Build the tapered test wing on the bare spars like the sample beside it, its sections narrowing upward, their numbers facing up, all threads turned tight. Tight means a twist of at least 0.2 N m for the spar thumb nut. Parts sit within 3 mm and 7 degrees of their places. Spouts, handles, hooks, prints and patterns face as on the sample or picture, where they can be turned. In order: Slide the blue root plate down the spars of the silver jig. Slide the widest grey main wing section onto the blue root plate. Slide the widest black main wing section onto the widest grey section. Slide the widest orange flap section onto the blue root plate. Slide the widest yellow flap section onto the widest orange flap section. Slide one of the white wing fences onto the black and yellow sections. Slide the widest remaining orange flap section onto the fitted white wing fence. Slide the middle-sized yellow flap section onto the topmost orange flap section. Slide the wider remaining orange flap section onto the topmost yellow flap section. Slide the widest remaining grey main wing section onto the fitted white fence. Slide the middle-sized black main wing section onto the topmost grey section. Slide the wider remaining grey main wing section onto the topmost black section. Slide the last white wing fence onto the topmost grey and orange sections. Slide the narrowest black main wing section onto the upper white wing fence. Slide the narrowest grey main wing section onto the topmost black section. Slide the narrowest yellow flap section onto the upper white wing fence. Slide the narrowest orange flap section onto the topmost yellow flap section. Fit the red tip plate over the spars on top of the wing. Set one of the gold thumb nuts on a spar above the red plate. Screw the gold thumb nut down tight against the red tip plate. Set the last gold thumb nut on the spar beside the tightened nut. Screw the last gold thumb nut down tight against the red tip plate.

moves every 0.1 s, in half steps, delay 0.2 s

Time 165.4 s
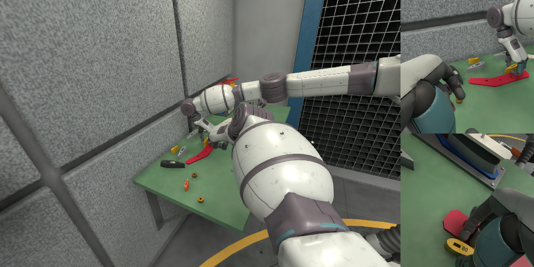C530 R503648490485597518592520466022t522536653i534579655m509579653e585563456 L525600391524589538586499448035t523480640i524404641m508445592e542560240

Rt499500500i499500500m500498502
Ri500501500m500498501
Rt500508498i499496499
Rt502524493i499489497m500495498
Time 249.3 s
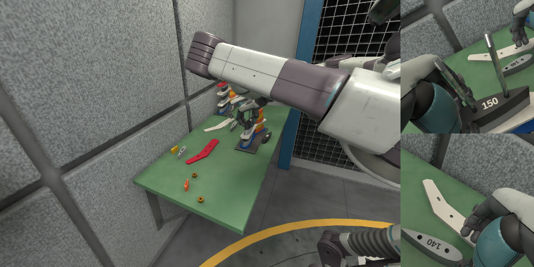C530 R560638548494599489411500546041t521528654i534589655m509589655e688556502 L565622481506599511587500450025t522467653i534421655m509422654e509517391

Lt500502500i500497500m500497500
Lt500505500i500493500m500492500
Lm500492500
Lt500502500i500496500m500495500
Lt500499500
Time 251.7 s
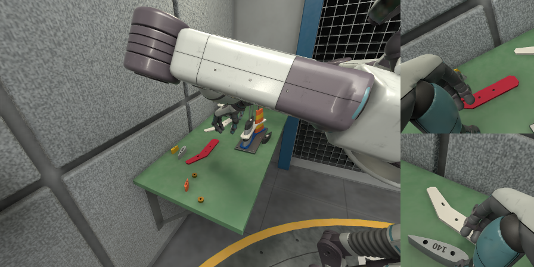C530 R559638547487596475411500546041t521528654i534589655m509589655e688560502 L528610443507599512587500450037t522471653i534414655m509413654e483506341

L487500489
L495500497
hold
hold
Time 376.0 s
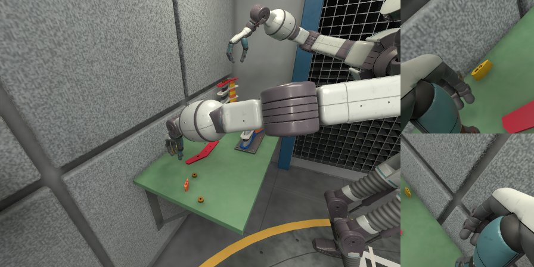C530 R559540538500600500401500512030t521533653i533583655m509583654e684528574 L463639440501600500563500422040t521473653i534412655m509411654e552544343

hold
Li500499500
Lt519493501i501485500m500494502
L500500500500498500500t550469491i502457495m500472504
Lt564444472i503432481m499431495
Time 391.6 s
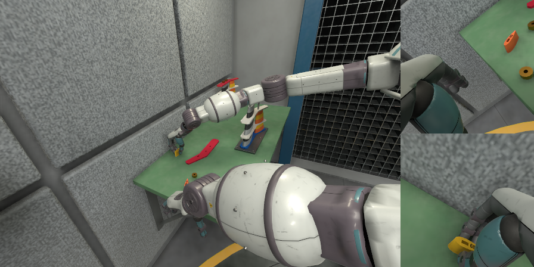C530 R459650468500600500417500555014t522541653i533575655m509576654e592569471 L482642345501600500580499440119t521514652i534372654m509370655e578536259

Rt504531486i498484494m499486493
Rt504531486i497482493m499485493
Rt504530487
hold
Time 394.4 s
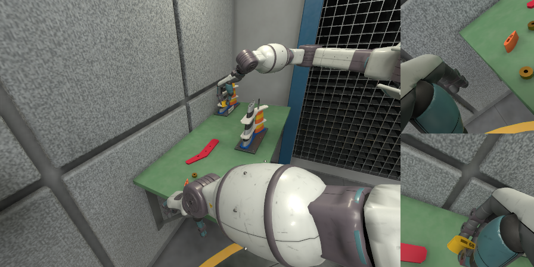C530 R538588495499600500433499574008t522545652i534574654m509573653e660542526 L482642345501600500580499440119t521514652i534372654m509370655e578536259

R611474538499508496500
R610482536499508496500
R605492533
R597500531500502498500e605502500
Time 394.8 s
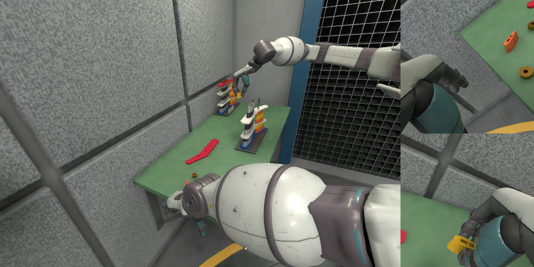C530 R561581503499600500437499578008t522545652i534574654m509573653e682540530 L483642345501600500580499440119t521514652i534372654m509370655e578536259

R581504527e588506496
R563506521e573508494
R541508514
R525514508
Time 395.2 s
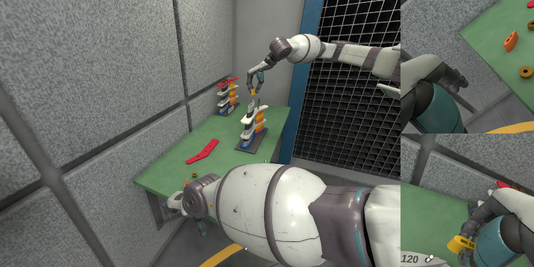C530 R582580509499600501439499579008t522545652i534574654m509573653e705541530 L483642345501600500580499440119t521514652i534372654m509370655e578536259

R509512504
R502508501
hold
hold
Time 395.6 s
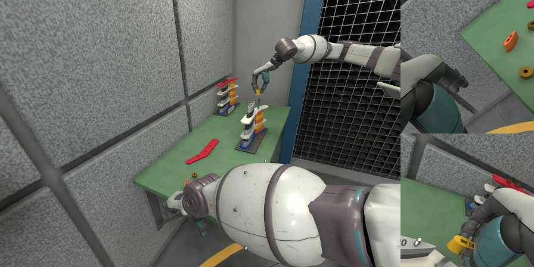C530 R588582511500600500439500579008t522545652i534574654m509573653e712541529 L483642345501600500580499440119t521514652i534372654m509370655e578536259

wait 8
Rt504530487i496481492
hold
hold
hold
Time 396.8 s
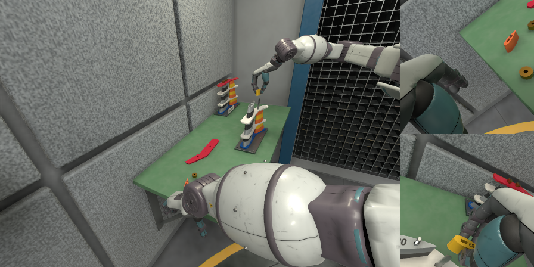C530 R588583511500600500439500579008t522545652i534574654m509573653e712541529 L482642345501600500580499440119t521514652i534372654m509370655e578536259

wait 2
R501504498500504502500
R505506495503508505500
R508508492504510507500
R510508491504512507500
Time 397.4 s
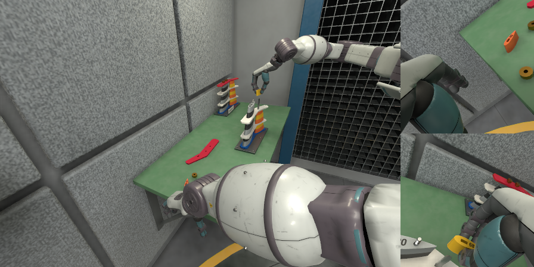C530 R588583511499600500440499580008t522545652i534574654m509573653e712541529 L482642345501600500580499440119t521514652i534372654m509370655e578536259

R507508494503510505500
hold
R502502500500502500500
hold
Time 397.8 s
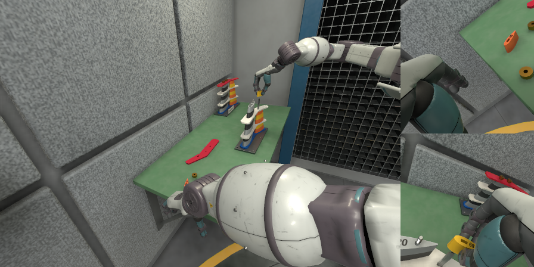C530 R590585509494600504446494584008t522545652i534574654m509573653e713541529 L483642345501600500580499440119t521514652i534372654m509370655e578536259

hold
R500500500
hold
hold
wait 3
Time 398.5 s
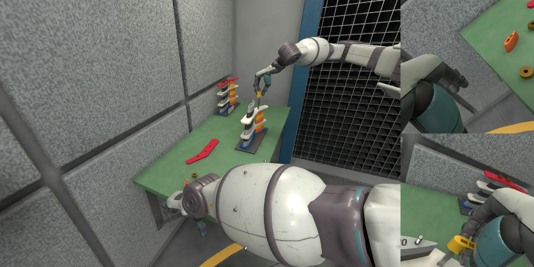C530 R590585509494600504447494585008t522545652i534574654m509573653e713541529 L482642345501600500580499440119t521514652i534372654m509370655e578536259

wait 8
R500502500
R500506500500498500500
R500510500
R500510500
R500510500
R500512500
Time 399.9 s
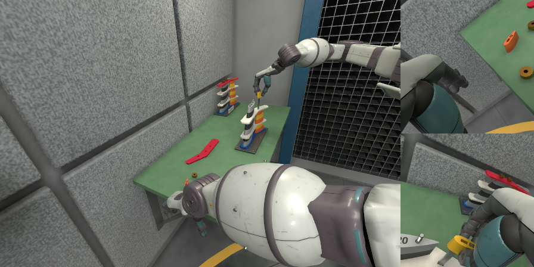C530 R590586509495600503446494584008t522545652i534574654m509573653e714541529 L483642345501600500580499440119t521514652i534372654m509370655e578536259

R500512500
R500512500
R500512500
R502512500
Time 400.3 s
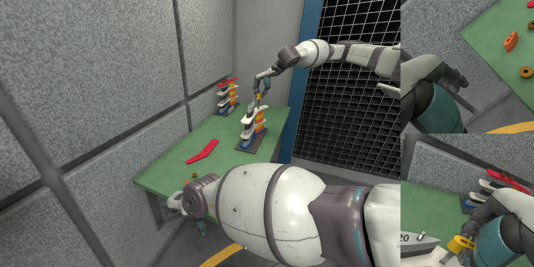C530 R590589509494600504446494584008t522545652i534574654m509573653e714541529 L482642345501600500580499440119t521514652i534372654m509370655e578536259

R500512500
R500512500
hold
R500502500t504529488i496480492m499488495
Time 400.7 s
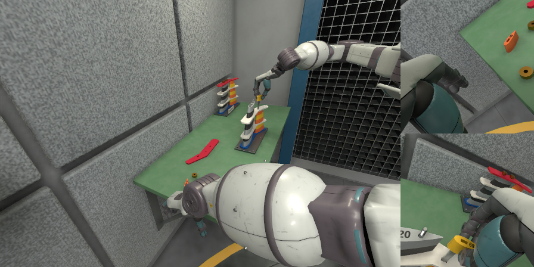C530 R590592509494600503447494584008t522545652i534574654m509573653e714541529 L483642345501600500580499440119t521514652i534372654m509370655e578536259

hold
hold
hold
hold
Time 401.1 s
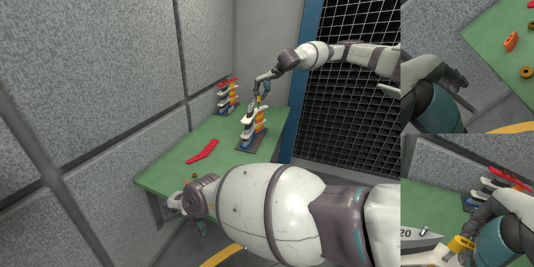C530 R590592509494600503446494584008t522545652i533574654m509573653e714541529 L482642345501600500580499440119t521514652i534372654m509370655e578536259

R500508500
R500518500
R500532500
R500544500
R500546500e498504500
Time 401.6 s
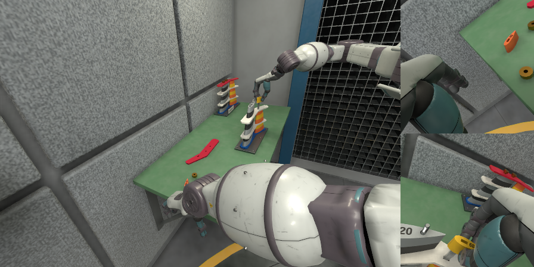C530 R590595509494600503446494584008t522545652i532574654m509573653e714541529 L483642345501600500580499440119t521514652i534372654m509370655e578536259

R500536500e502508501
R500526500
R502518500
R502512500
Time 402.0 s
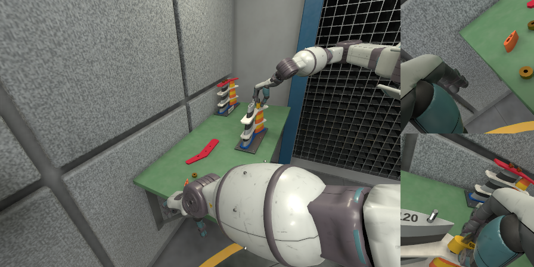C530 R590603509494600503446494584008t521545652i532574654m509573653e714541529 L482642345501600500580499440119t521514652i534372654m509370655e578536259

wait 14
Rt503526489i498481492m499489495
Rt501512496i499491497m500495498
Rt500499500i499500500m501500500
Ri499501500m500501500
hold
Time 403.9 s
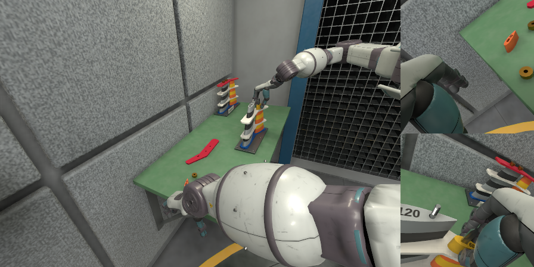C530 R590605509494600503447494584008t521545652i533574654m509573653e714541529 L483642345501600500580499440119t521514652i534372654m509370655e578536259

Rt500500499i500501500m499501500
Rt500499500i500502500m500502500
Rt500494500i500506500m500506500
Rt500492501i501507500m500507500
Ri501504500m500505501
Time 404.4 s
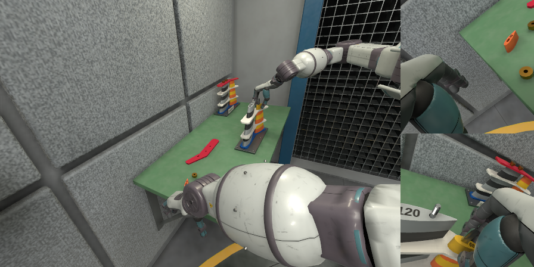C530 R590605509494600503447494584014t521542652i532577654m509576654e714541529 L483642345501600500580499440119t521514652i534372654m509370655e578536259

R498500500i501500500m500501501
hold
R500500500
hold
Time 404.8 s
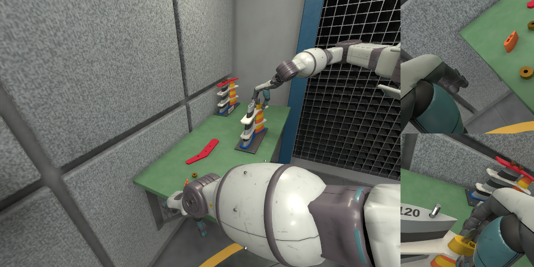C530 R590605509494600503447494584026t521535653i533582654m509581654e714541529 L483642345501600500580499440119t521514652i534372654m509370655e578536259

hold
Rm500501500
hold
R500498500
R500484500
R500464500
R500432500
R497406497500498500500
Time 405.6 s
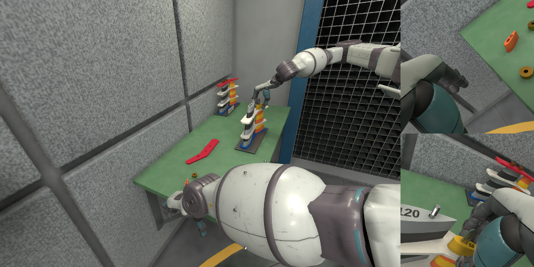C530 R590604509494600503447494584026t521534653i533581654m509582654e714541529 L482642345501600500580499440119t521514652i534372654m509370655e578536259

R489394488500492498500
R473402474500488498500
R443440448500486498500
R419482426500484498500
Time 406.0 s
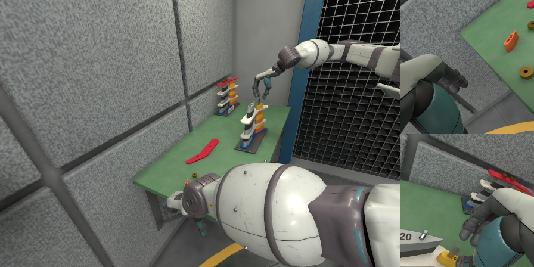C530 R589586508494600503444494583026t521534653i533581654m509582654e713541529 L483641345501600500580499440119t521514652i534372654m509370655e578536259

R408512416500484498500
R408524416500484498500
R412528415500482500500
R416530416498482500500e394496490
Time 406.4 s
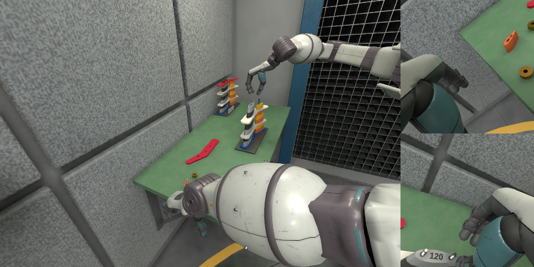C530 R574579494495600502435495576026t521534653i533581654m509582654e693540531 L482642345501600500580499440119t521514652i534372654m509370655e578536259

R416536416498482500500e397498483
R415536419500480500500
R417542418500480498500
R417540418498480500500
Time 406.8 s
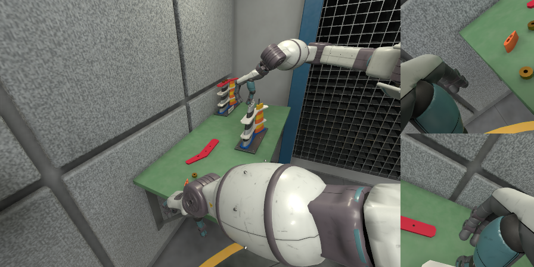C530 R556585476496600501426496567026t521534653i533581654m509582654e668540528 L483641345501600500580499440119t521514652i534372654m509370655e577535259

R419544418498480500500e406510464
R421546417500480500500e407510460
R421550419500480500500e413516458
R421554419500480500500e419522457
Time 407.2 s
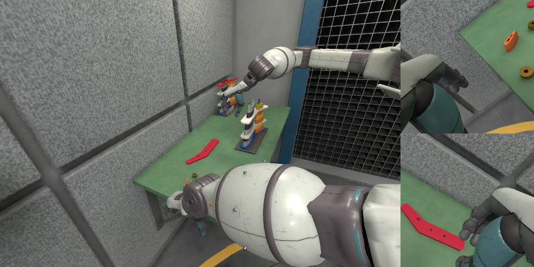C530 R537594459498600500417498555026t521534653i533581654m509582654e646543521 L482642345501600500580499440119t521514652i534372654m509370655e577536259

R422556421499482502500e419522451
R422556423499482502500
R423560427500480500500
R421560427500480500500
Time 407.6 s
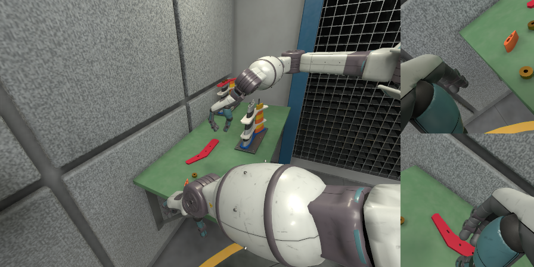C530 R520605441499600500409499542026t521534653i533581654m509582654e627546511 L482642345501600500580499440119t521514652i534372654m509370655e578535259

R422562429498482500500e432528437
R420564432499484502500e436526434
R420566432500484502500e439530431
R425568433500484502500e442536428
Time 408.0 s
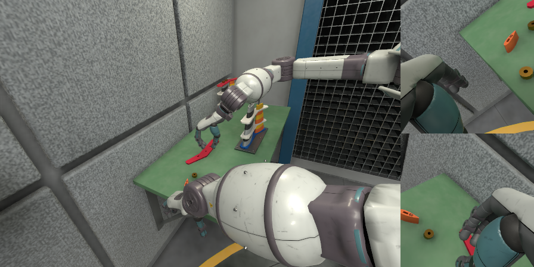C530 R503618425500600500404500529026t521534653i533581654m509582654e611553498 L483642345501600500580499440119t521514652i534372654m509370655e578536259

R429560440500486502500e449532430
R438550450500488502500e459526436
R453540462500492502500e471522450
R469528475499494502500e481516466
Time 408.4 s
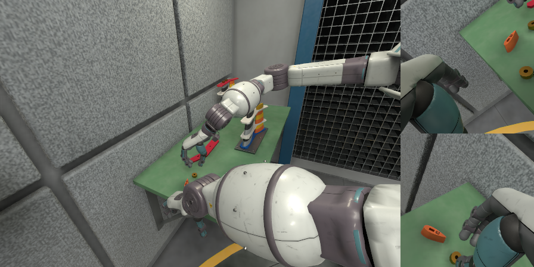C530 R487632410501600500402501518026t521534653i533581654m509582654e597559481 L482642345501600500580499440119t521514652i534372654m509370655e578536259

R482518488
R491506498
R496502501
hold
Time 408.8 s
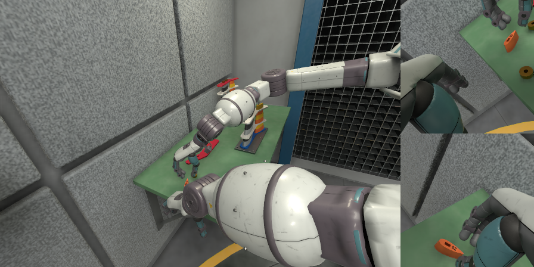C530 R479638403501600500401501513026t521534653i533581654m509582654e592562473 L482642345501600500580499440119t521514652i534372654m509370655e578535259

hold
hold
hold
hold
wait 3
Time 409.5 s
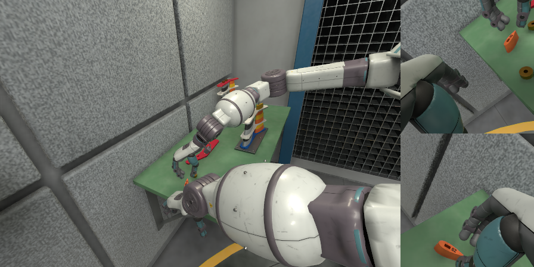C530 R479639404500600500401500513026t521534653i533581654m509582654e592563472 L482642345501600500580499440119t521514652i534372654m509370655e578535259

hold
R496508493500498500500
R494518483
R493534479
R491544482
R495544489
R499532496t500501500i500499500m500498500
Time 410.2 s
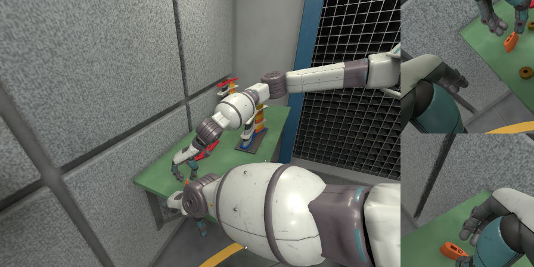C530 R477642401500600500401500512026t521534653i533581654m509582654e591565469 L483642345501600500580499440119t521514652i534372654m509370655e578535259

R500518502t500504500i500496500m500495500
R502510501e498498499
Ri500496500m500495500
Rt500503500
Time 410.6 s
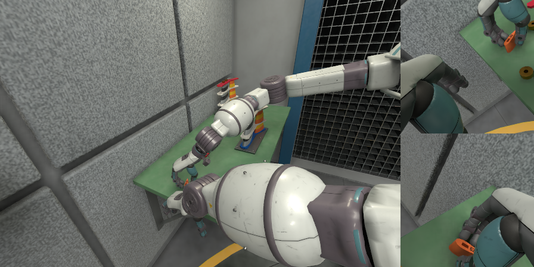C530 R477650399500600500401500512024t521535653i533580654m509580655e590569467 L482642345501600500580499440119t521514652i534372654m509370655e578535259

Ri500499500
Rt501511497i499495498m500495497
Rt500500501i500498500m500497500
Rt500502501i500497501m500496501
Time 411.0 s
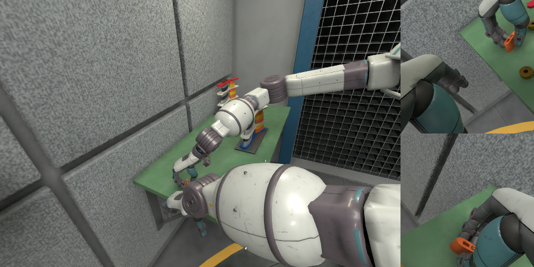C530 R477650399500600500401500512015t521539653i533576654m509575655e590568467 L482642345501600500580499440119t521514652i534372654m509370655e578536259

Rt500505499i500499500m500498500
Rt502521493i499492497m499493496
Rt504532485i498486493m499487492
Rt504531486i498485494
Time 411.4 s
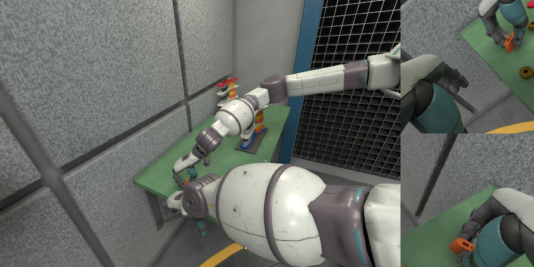C530 R477650399500600500401500512011t522542653i533574655m509572655e590568467 L483642345501600500580499440119t521514652i534372654m509370655e578536259

Rt504532486i497482493m499484492
Rt504531487
hold
hold
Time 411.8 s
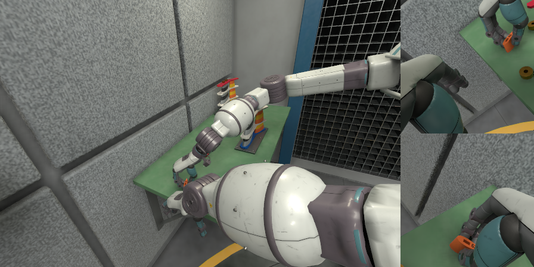C530 R477650399500600500401500512007t522546652i534574654m509572653e590568467 L482642345501600500580499440119t521514652i534372654m509370655e578536259

hold
R500486500
R503468503
R516448521500506500500
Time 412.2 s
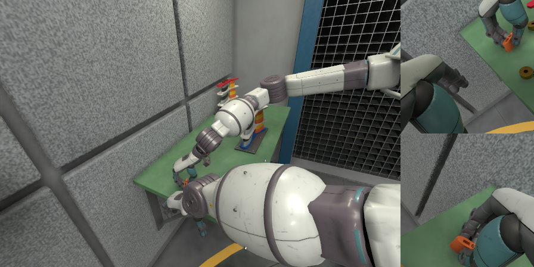C530 R477650399500600500401500512007t522546652i533574654m509572653e590568467 L482642345501600500580499440119t521514652i534372654m509370655e578536259

R536438542502512500500
R556440566500516500500e539466572
R570450581500520500500e551466584
R575456590500522498500e556470583
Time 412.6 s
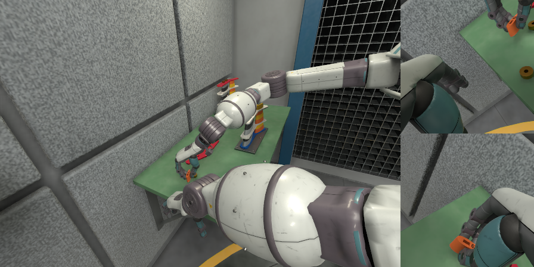C530 R482639405499600500402499518007t522546652i533574654m509572653e593564473 L482642345501600500580499440119t521514652i534372654m509370655e578536259

R577458590501522498500e561476577
R574454588501524498500e565472574
R574456588500526498500e565476568
R573456591500526498500e566476564
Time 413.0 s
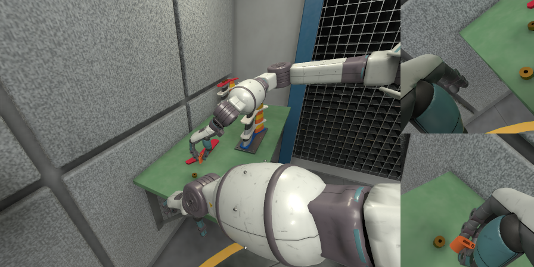C530 R498629424499600500406499533006t522546652i533574654m509572653e605558491 L482641345501600500580499440119t521514652i534372654m509370655e578535259

R571452591501526498500e567474559
R569450592501526496500e568474555
R567444590501526498500e569474550
R565442591501524498500e570472546
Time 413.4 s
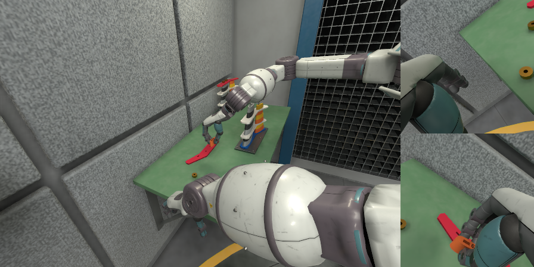C530 R514619443499600500414499551006t522546652i533574654m509572653e620553506 L483642345501600500580499440119t521514652i534372654m509370655e578536259

R563442591500524498500e568474540
R557436593500524498500e567474536
R556436591501524498500e569476536
R556436591501522498500e568478530
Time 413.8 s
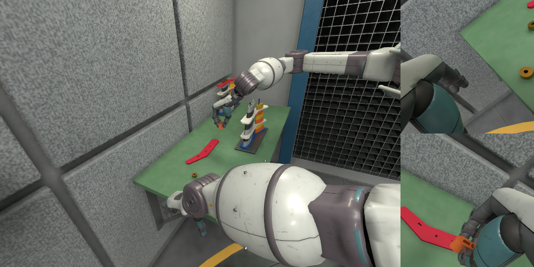C530 R528606463499600500425499566006t522546652i533574654m509572653e636547516 L482642345501600500580499440119t521514652i534372654m509370655e578535259

R558436588501520498500e569480528
R560434588500516498500
R568444586500512498500
R575446584
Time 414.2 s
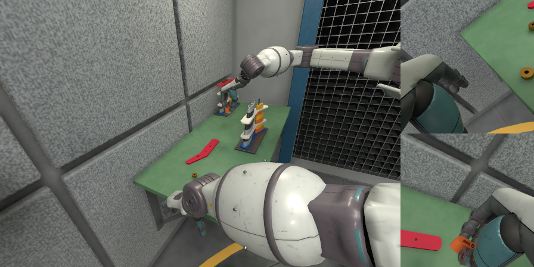C530 R540592482499600500436499577006t522546652i533574654m509572653e652542524 L482641345501600500580499440119t521514652i534372654m509370655e578535259

R584454578
R596466568
R604478558
R603490548
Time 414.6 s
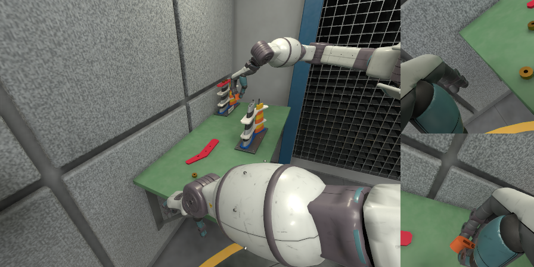C530 R557581499499600500439499579006t522546652i533574654m509572653e673540529 L482642345501600500580499440119t521514652i534372654m509370655e578536259

R596498537
R580502529e588506498
R564502523
R543508516500502498500
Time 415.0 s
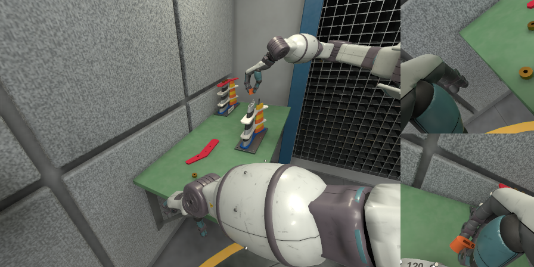C530 R579579508499600501439499579006t522546652i533574654m509572653e699540531 L483641345501600500580499440119t521514652i534372654m509370655e578536259

R525512508
R509512504
R503508503
hold
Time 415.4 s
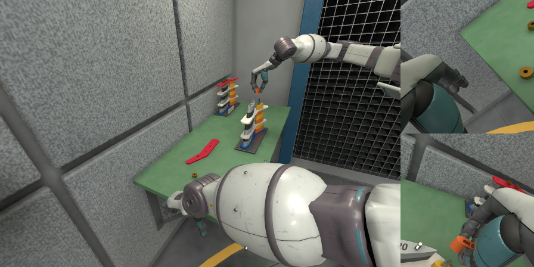C530 R587581511500600500439500580006t522546652i533574654m509572653e710541530 L483642345501600500580499440119t521514652i534372654m509370655e578536259

hold
hold
hold
hold
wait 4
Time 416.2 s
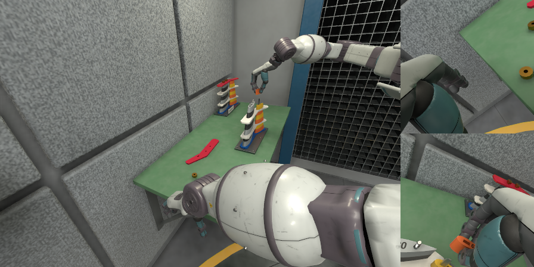C530 R587582511500600500439500580006t522546652i533574654m509572653e711541530 L482642345501600500580499440119t521514652i534372654m509370655e578536259

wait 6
R501502498
R503502495500498502500
R507502494503498503500
R508502492503500505500
R508504492503500505500
R506504492503500505500
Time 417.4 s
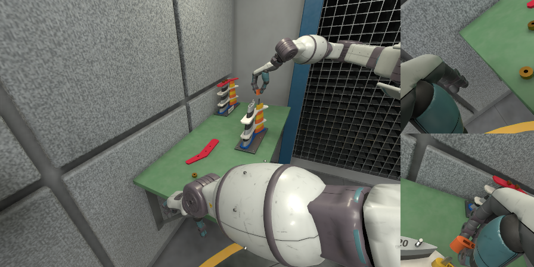C530 R588582510498600502439498579006t522546652i533574654m509572653e712541529 L482642345501600500580499440119t521514652i534372654m509370655e578536259

R507504494501500506500
R503506497
R501510498
R500510498
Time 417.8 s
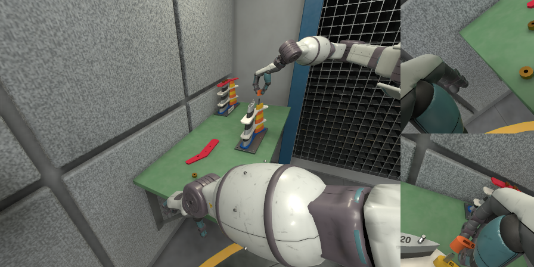C530 R589583509494600503439494579006t522546652i533574654m509572653e715541529 L482642345501600500580499440119t521514652i534372654m509370655e578536259

R498510500
R500510500
R500512500
R500512500
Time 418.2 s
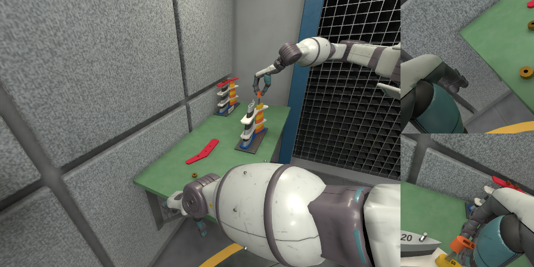C530 R589585509494600503439494579006t522546652i533574654m509572653e716541529 L482642345501600500580499440119t521514652i534372654m509370655e578536259

R500510500
R500510500
R500510500
R500510500
